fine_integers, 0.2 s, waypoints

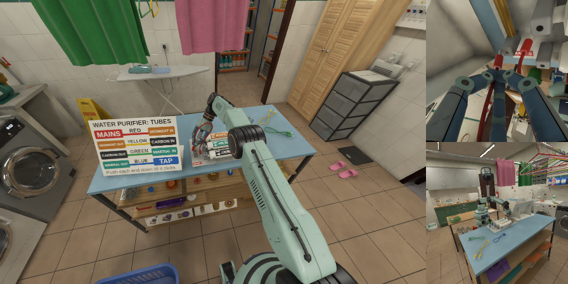R 606 180 114, -35 54 -77, -78 -62 -8, 0, tips 0 -8 149, 4 2 147, -6 8 148. Base. Head -12 46. Camera 50 194 687, 68 -14 -72, -20 -98 0
60559,18001,11409,-24100,11142,8142,0,0,-771,14867,407,233,14698,-566,819,14834,0,0,0,-2014,7998

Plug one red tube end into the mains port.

60557,17992,12104,-24168,11205,8133,0,0,385,14311,-537,-357,14142,453,-291,14119,15,2,0,-2011,7998
